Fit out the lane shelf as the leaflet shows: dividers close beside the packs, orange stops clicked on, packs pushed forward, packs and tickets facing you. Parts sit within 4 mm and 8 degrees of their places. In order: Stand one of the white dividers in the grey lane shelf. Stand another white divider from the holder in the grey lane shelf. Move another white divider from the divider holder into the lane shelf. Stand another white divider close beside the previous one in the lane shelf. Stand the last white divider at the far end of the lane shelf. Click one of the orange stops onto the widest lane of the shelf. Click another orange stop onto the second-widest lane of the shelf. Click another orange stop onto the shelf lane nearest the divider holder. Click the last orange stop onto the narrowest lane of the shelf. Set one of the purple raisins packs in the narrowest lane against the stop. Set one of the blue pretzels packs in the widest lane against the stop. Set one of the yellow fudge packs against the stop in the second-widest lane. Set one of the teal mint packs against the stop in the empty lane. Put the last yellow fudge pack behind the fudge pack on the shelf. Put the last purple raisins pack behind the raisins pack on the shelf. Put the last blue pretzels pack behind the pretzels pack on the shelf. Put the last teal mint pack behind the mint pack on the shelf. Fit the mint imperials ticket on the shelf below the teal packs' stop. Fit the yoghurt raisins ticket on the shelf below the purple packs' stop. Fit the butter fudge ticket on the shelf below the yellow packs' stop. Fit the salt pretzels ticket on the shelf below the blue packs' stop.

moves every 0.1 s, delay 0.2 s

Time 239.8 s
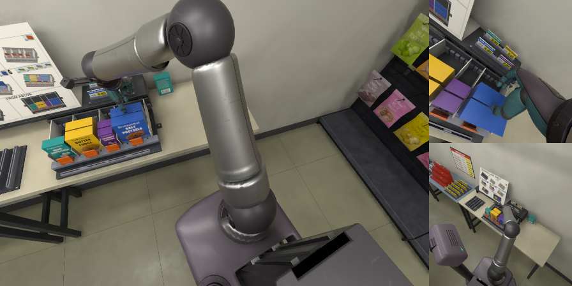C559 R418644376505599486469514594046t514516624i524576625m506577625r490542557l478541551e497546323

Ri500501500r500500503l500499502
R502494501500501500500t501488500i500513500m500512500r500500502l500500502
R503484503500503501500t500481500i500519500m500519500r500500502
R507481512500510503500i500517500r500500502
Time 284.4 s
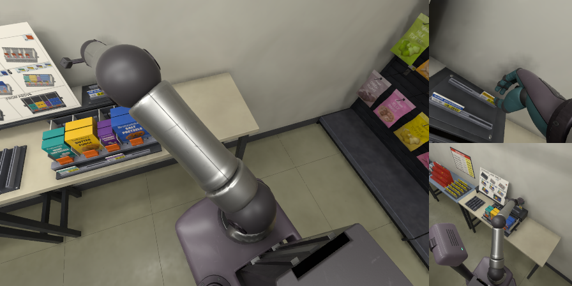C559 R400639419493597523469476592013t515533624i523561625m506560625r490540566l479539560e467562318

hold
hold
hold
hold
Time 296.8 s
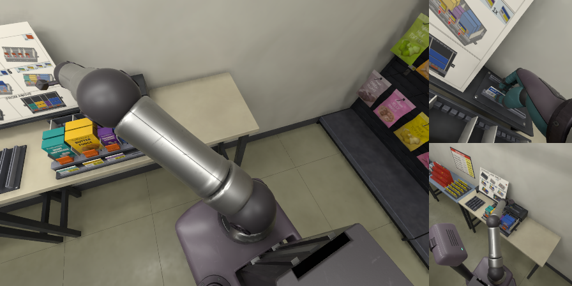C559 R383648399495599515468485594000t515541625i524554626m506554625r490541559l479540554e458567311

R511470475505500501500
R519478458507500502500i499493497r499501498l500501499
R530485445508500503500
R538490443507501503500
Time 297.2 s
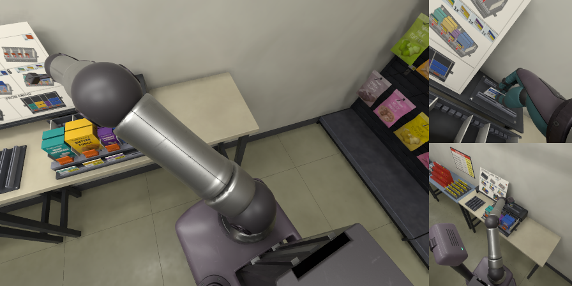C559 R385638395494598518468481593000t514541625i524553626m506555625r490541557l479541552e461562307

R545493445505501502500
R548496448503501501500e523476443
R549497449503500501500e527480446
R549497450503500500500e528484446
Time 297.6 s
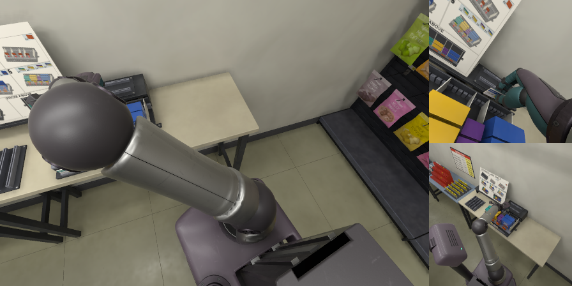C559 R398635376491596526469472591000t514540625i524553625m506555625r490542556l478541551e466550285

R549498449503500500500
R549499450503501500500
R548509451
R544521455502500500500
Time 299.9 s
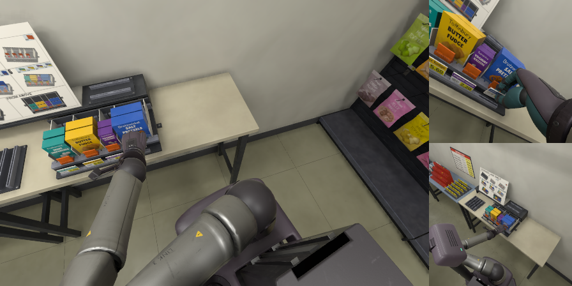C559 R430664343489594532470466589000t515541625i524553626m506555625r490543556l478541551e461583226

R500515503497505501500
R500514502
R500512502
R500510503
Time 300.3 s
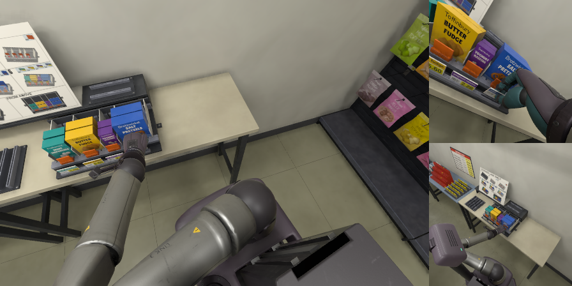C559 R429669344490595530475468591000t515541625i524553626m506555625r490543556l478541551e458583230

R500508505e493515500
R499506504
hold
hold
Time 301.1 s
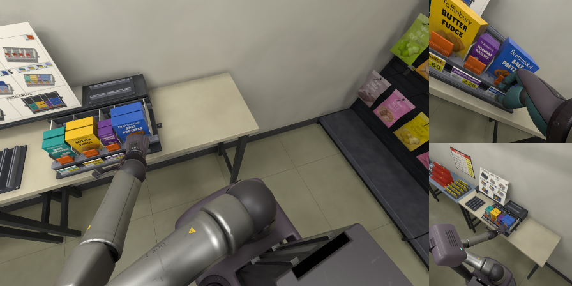C559 R429673346490595530476469592000t514541624i524553626m506555625r490543556l478541551e455589230

R502496497t500496500i500504500m500504500
Rt501493500i501508500m500507500r500499502l500499502
Rt501494500i500508500m500507500r500499504l500499504
Ri499504500m500502500r500499503l500499503
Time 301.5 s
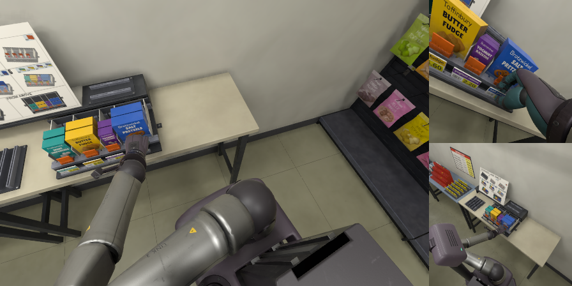C559 R429672345490595530476469592005t514538625i524556626m506558625r490543556l478541551e456588230

Rt500499500i499500500r500499506l501499505
R501499500m501499500
R501498500t500495500i500504500m501505500r500499505l501499504
R501489499t500487500i500513500m500513500r500500502
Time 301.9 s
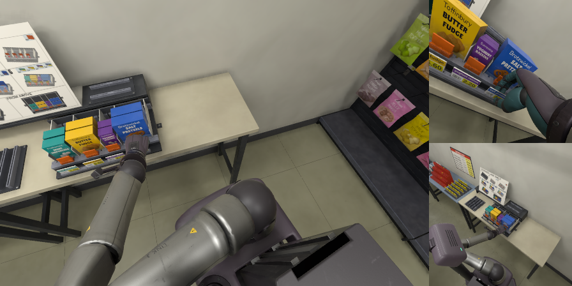C559 R429672345490595530476469592014t515533625i524562626m506561625r490541562l478540556e456588229

R502478499499500500500m500513500r500500502
R502465497497500499500m500514501r500500501
R503456495495500498500m500512501
R504452492493500498500i500501499m500504500
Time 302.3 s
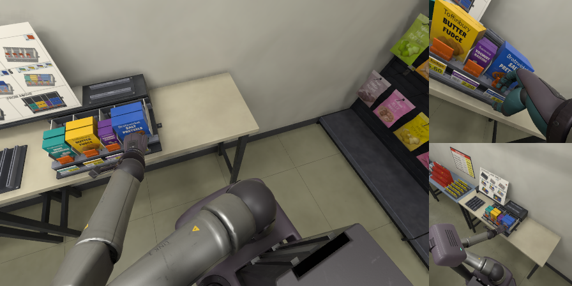C559 R429668344490595529476469592035t515521625i524573626m506570625r490541565l479539559e458583230

R505452491492500497500m500499500
R505453490492500497500m500497500
R504450489491500497500m500497500
R505447488491500497500
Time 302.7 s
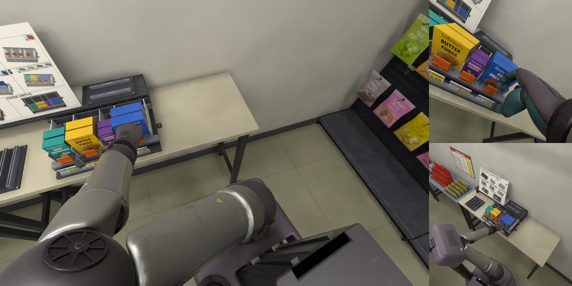C559 R430652341493597522476477594041t515520625i524574625m506577625r490540566l479539559e474553245

R505451489491500497500
R505461491493500497500
R503475494495500498500
R501487496
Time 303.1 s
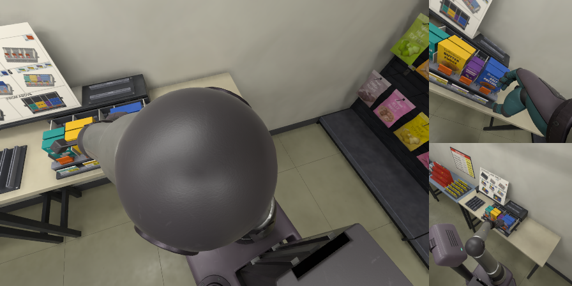C559 R431635337496599512475488596040t515520625i524575625m506574625r490540566l479539559e499534265

hold
hold
hold
hold
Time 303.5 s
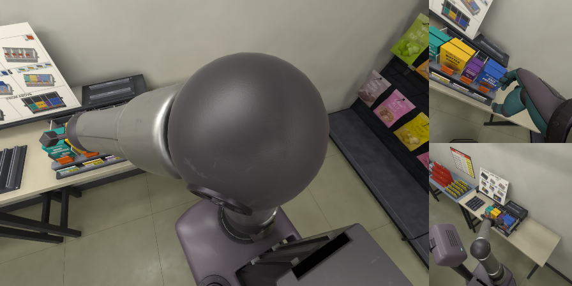C559 R432631335498600509475491596040t515520625i524575625m506574625r490540566l479539559e507532270

hold
hold
hold
hold
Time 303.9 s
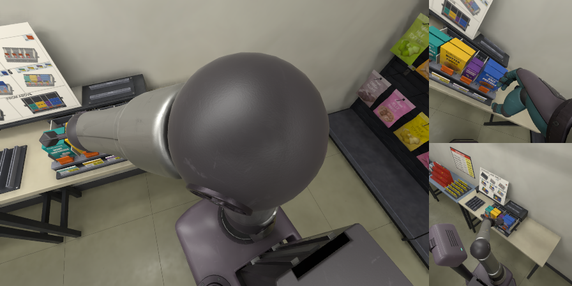C559 R432631335498600508475491596040t515520625i524575625m506574625r490540566l479539559e507532270

hold
hold
hold
hold
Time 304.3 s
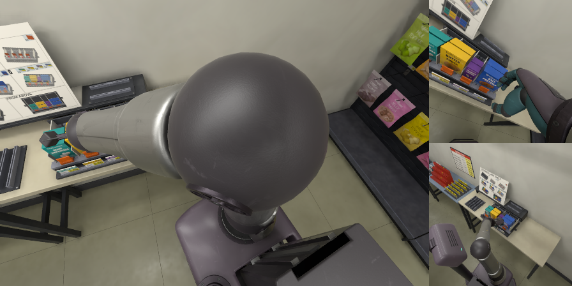C559 R432631335498600508475491596040t515520625i524575625m506574625r490540566l479539559e507532270

done
